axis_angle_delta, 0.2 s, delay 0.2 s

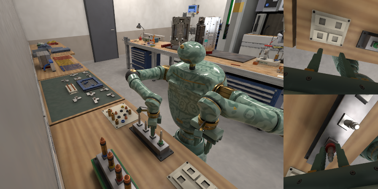R 445 48 85, 1 0 -100, -70 -71 -1, 25. L 424 339 209, 0 -1 -100, 1 -100 1, 40. Base. Camera 865 565 700, -49 -73 -48, -82 57 -2

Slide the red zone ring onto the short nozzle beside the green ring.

right position: 0.0 0.0 -1.3; gripper: 3.6
left position: 0.0 0.0 0.0
